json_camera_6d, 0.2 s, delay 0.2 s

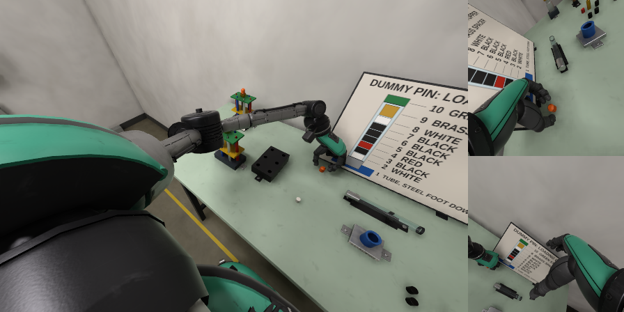R 398 -200 189, 5 68 73, 62 -59 51, 96, tips 15 -12 123, 21 106 124, 4 106 125, -13 107 122, -28 104 102. L 328 33 569, 5 68 73, -88 -31 35, 32, tips 16 -23 124, 24 -70 126, 7 -70 126, -10 -41 66, -22 -39 60. Base. Head 39 43. Camera 1338, -5 -68 -73
{"right": {"position": [0.398, -0.200, 0.189], "rotation": [-0.781, -0.428, 0.455, 0.623, -0.593, 0.510], "gripper": 0.096, "thumb": [0.015, -0.012, 0.123], "index": [0.021, 0.106, 0.124], "middle": [0.004, 0.106, 0.125], "ring": [-0.013, 0.107, 0.122], "little": [-0.028, 0.104, 0.102]}, "left": {"position": [0.328, 0.033, 0.569], "rotation": [-0.468, 0.663, -0.584, -0.882, -0.315, 0.350], "gripper": 0.032, "thumb": [0.016, -0.023, 0.124], "index": [0.024, -0.070, 0.126], "middle": [0.007, -0.070, 0.126], "ring": [-0.010, -0.041, 0.066], "little": [-0.022, -0.039, 0.060]}, "base": [0.000, 0.000, 0.000], "head": [0.675, 0.755]}

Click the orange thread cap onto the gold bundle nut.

{"right": {"position": [0.398, -0.200, 0.189], "rotation": [-0.781, -0.428, 0.455, 0.623, -0.593, 0.510], "gripper": 0.096, "thumb": [0.015, -0.012, 0.123], "index": [0.021, 0.106, 0.124], "middle": [0.004, 0.106, 0.125], "ring": [-0.013, 0.107, 0.122], "little": [-0.028, 0.104, 0.102]}, "left": {"position": [0.328, 0.042, 0.580], "rotation": [-0.468, 0.665, -0.582, -0.883, -0.314, 0.350], "gripper": 0.032, "thumb": [0.015, -0.024, 0.124], "index": [0.024, -0.070, 0.126], "middle": [0.007, -0.070, 0.126], "ring": [-0.010, -0.041, 0.066], "little": [-0.021, -0.039, 0.060]}, "base": [0.000, 0.000, 0.000], "head": [0.674, 0.755]}
